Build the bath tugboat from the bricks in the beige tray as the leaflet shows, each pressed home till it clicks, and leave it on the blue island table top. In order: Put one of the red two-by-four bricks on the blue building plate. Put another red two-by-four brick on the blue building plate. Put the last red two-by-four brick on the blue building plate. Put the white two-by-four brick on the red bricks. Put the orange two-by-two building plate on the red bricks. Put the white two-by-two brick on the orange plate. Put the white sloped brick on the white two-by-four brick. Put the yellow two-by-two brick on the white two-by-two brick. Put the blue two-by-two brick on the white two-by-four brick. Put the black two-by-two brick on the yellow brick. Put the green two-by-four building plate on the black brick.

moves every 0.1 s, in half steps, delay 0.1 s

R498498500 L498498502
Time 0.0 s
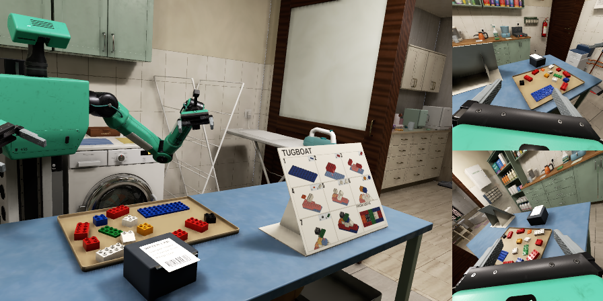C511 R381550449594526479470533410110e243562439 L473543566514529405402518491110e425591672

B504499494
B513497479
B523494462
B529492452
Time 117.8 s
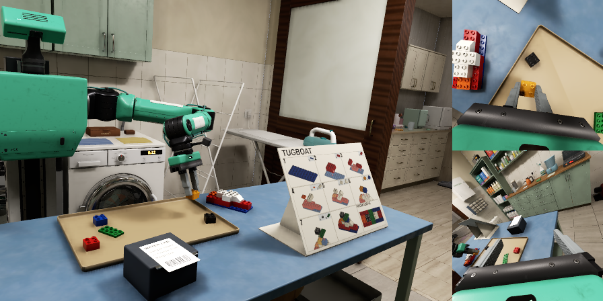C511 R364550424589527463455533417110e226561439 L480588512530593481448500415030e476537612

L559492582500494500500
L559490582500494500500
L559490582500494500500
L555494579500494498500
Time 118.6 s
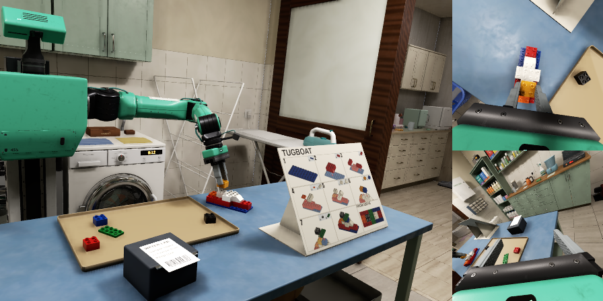C511 R364549425589527463455533417110e226561439 L503588542532593483454499411030e465532642

L498508500
hold
hold
L498498502
hold
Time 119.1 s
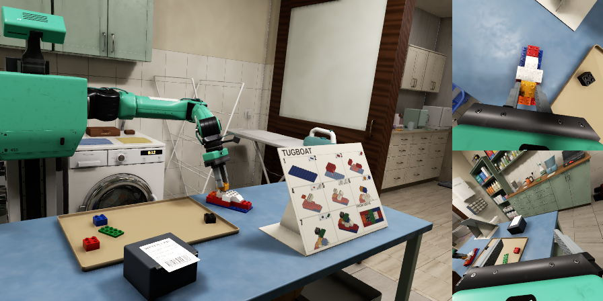C511 R364550425589527463455533417110e226561439 L503590543532593484454500411030e465532642

L498498500
hold
hold
L498498500
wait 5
L496500500502500500500
L496502500
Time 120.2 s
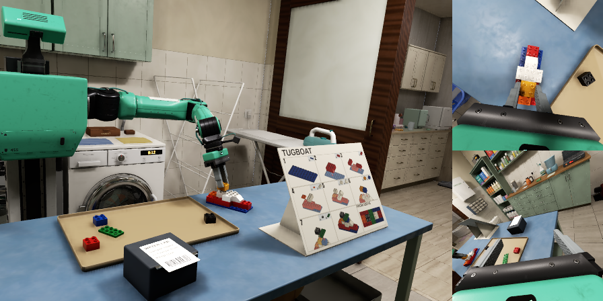C511 R364550424589527463455533417110e226561439 L503590542532593484454500411030e465532642

L498504500
L498504500
L498504500
L498506500
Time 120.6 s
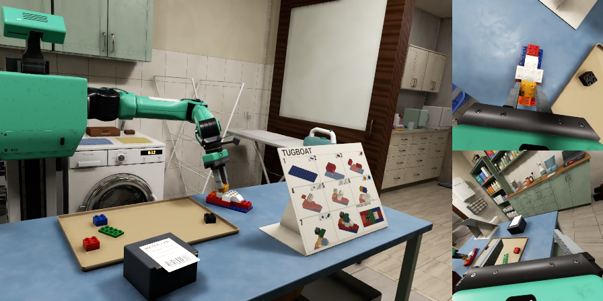C511 R364550424589527463455533417110e226561439 L503591542532594484454501411030e466533641

L498508500
L498512502
L498514502
L498514502
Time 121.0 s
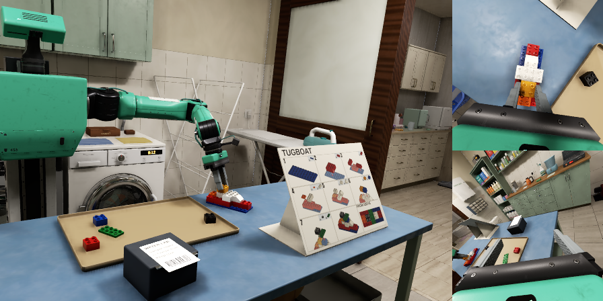C511 R364550424589527463455533417110e226561439 L503592542532593484454500411030e466533641

L498510502502500504500
hold
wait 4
L498504500
L498500500500500502511
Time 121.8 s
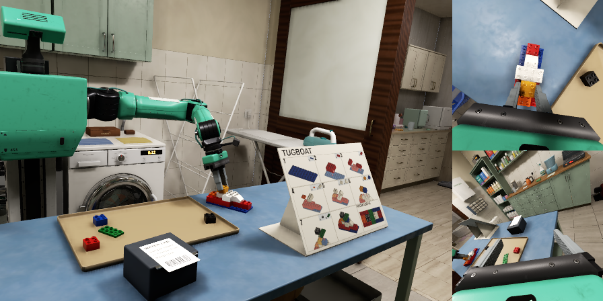C511 R364550424589527463455533417110e226561439 L503593542532594484454500411030e466533641

hold
hold
L496496502
L496494502
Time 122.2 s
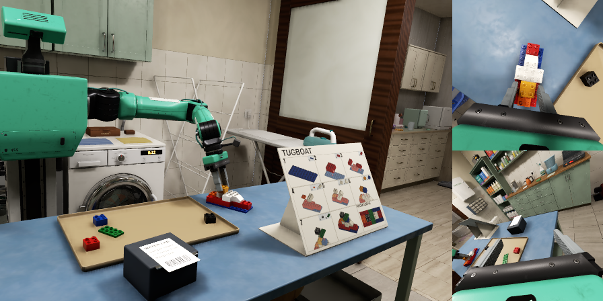C511 R364550424589527463455533417110e226561439 L503593542531594484454500411041e466533641

L498484502
L498468500
L490444495500502500500
L479430487500504500500
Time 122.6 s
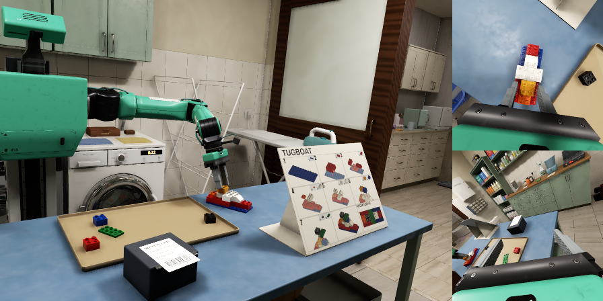C511 R364550424589527463455533417110e226561439 L503590542531594484454500411041e466532641

L450450467500506500500e514494475
L424482445500510500500e521498459
L412502435500512500500
L410510436500512500500
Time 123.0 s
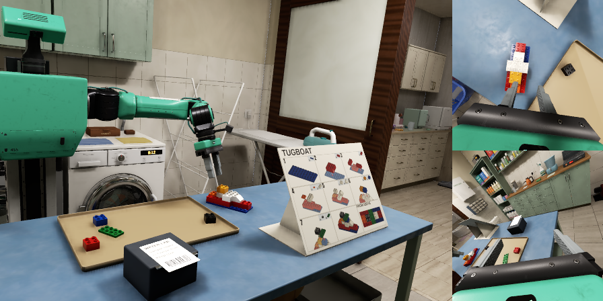C511 R364549425589527462455533417110e226561439 L493580535530594483450500413041e468531637

L408510438500512500500
L408510438500512500500
L410510436500514500500
L410510436500514502500e521510415
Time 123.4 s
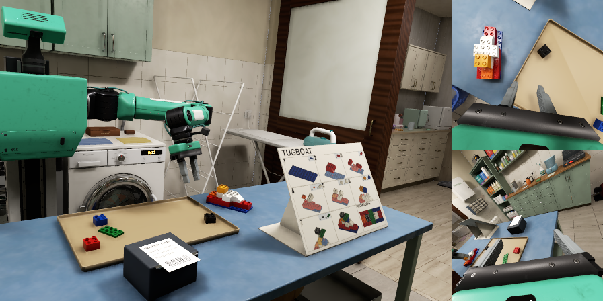C511 R364550424589527463455533417110e226561439 L473582521529594480443500418041e473534624

L412508437500512502500
L410508438500512500500
L410508438500512500500
L410510438500512500500
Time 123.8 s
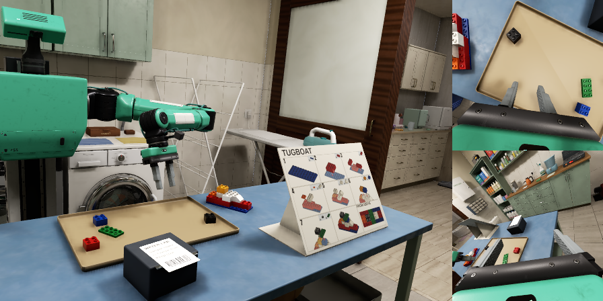C511 R364550424589527462455533417110e226561439 L454585507526594478435500424041e477537604

L410510438500512500500e497512394
L410510438500512500500e491510392
L410508438498512502500e483510393
L412510439498512502500e475516395
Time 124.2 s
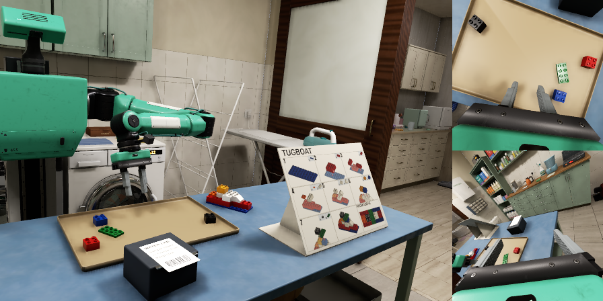C511 R364550424589527462455533417110e226561439 L434587493524594476428501430041e476540581

L418512443500512500500
L429516452500510500500
L456522473
L485526491498502500500
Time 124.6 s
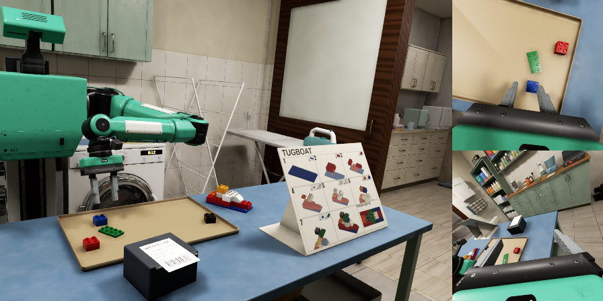C511 R364550424589527462455533417110e226561439 L417590481522594474423501437041e470544560

L498516502
hold
hold
hold
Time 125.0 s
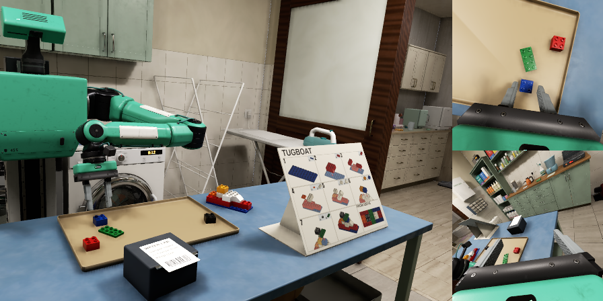C511 R364550424589527463455533417110e226561439 L415594479522594474422500437041e469546558

hold
hold
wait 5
L502508504500502500500
L502520504
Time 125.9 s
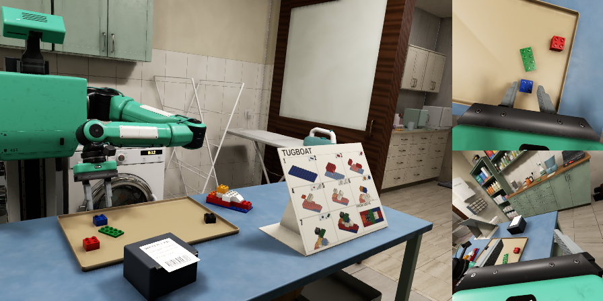C511 R364550424589527463455533417110e226561439 L415594479522594474422500437041e469546558

L502530504
L500534502
L500528502
L498520502
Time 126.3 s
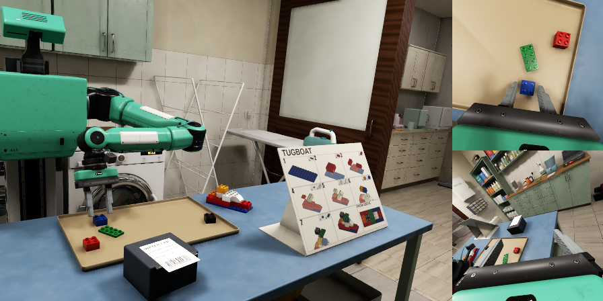C511 R364550424589527463455533417110e226561439 L415600480521594473422500438041e469549560

L500510502
hold
hold
L500498502500500500460
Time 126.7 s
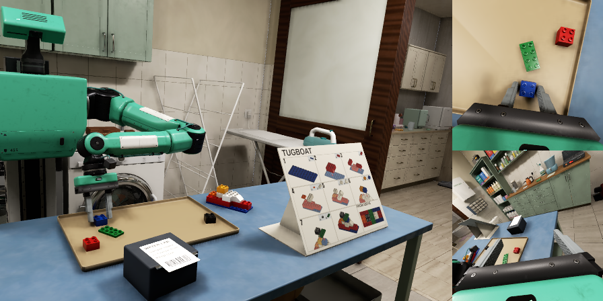C511 R364550424589527463455533417110e226561439 L415603480521594473422500438041e469551560

L500498502500500500460
L500498502500500500468
hold
L500496502
L500486502
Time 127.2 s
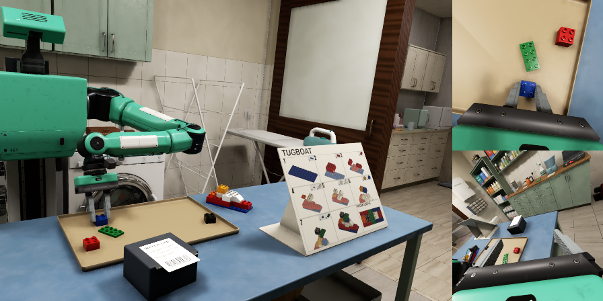C511 R364550424589527463455533417110e226561439 L415603479521594474422500438030e469551560

L500472504
L509452509500498500500e508470505
L521440517
L548450533500494500500
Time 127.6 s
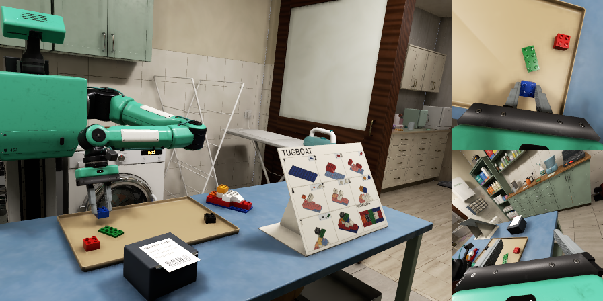C511 R364550424589527463455533417110e226561439 L417595480522594474422500437030e470547560

L573472549500490502500
L586486557500488502500
L588488557500488500500
L588490555500490498500e514482591
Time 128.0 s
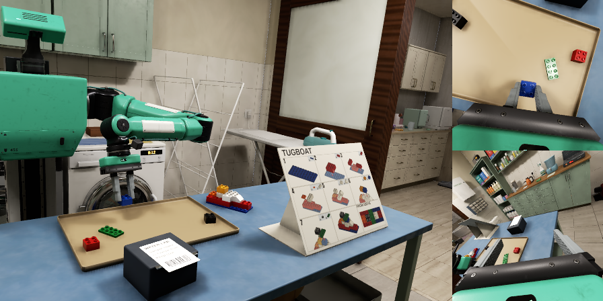C511 R364550424589527463455533417110e226560439 L432590490522594475427500432030e475543576

L588490555500490498500e510482594
L586488557500488500500e504484590
L584488557500488500500e499484586
L586488557500488500500
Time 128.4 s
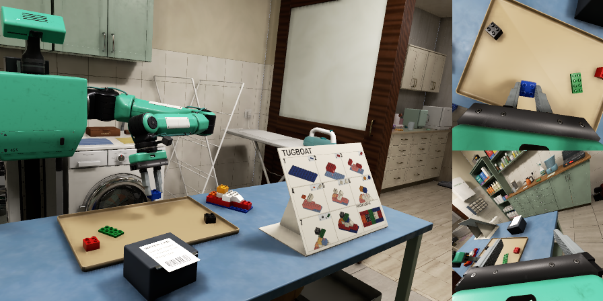C511 R364550424589527463455533417110e226561439 L451587502525594477433500426030e477539596

L586490557500488500500
L586490557502488498500
L586488555500490498500
L586488555500490500500
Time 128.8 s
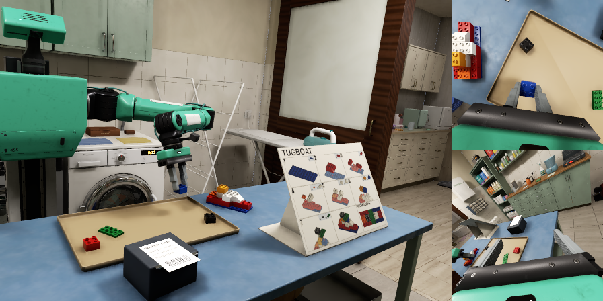C511 R364550424589527463455533417110e226561439 L470585514527594480439500421030e475536614

L586488557500488500500
L586488557500488498500
L586488557500488498500
L584488555500488500500
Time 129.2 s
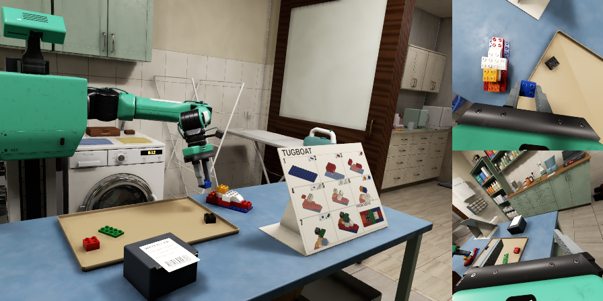C511 R364550424589527463455533417110e226561439 L489583526529594482446500416030e472534627

L582490555500490500500
L577496551500490498500e490488527
L565502544500490498500
L538512526
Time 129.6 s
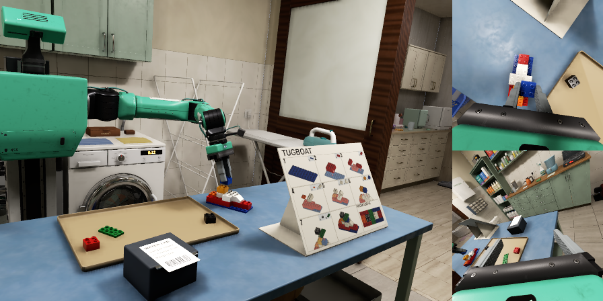C511 R364549425589527463455533417110e226561439 L507582537530594484453500412030e469532635

L511520509
L500512500
L496502500500500500500
hold
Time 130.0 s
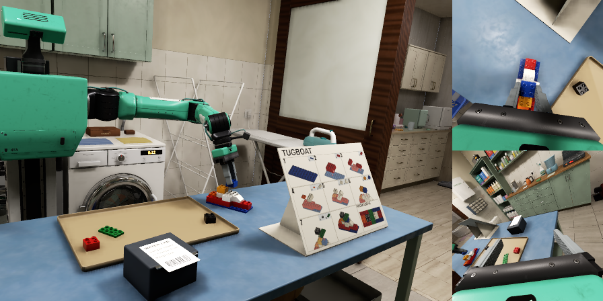C511 R364550424589527463455533417110e226561439 L511585539531594485454500411030e468532637

hold
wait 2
L498498498
hold
hold
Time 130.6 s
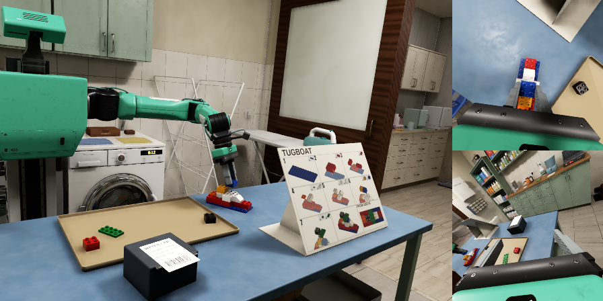C511 R364550424589527463455533417110e226560439 L510585539530594485454500411030e468532637

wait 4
L498502500
L500508498
L500516500
L496520502
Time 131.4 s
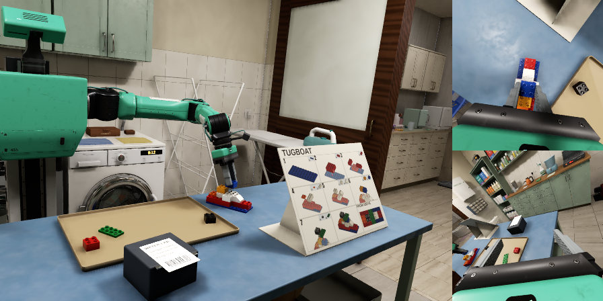C511 R364550424589527463455533417110e226560439 L510586538530594485454500411030e468532636

L496516502
L496510502
L496508502
L496506500
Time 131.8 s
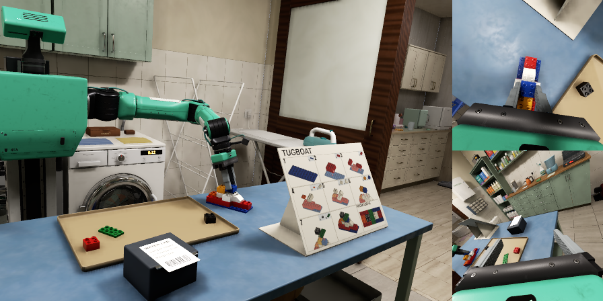C511 R364550425589527463455533417110e226560439 L510590539530594485454500411030e468533636

L498504500
L498504500
L498508502
L498510500
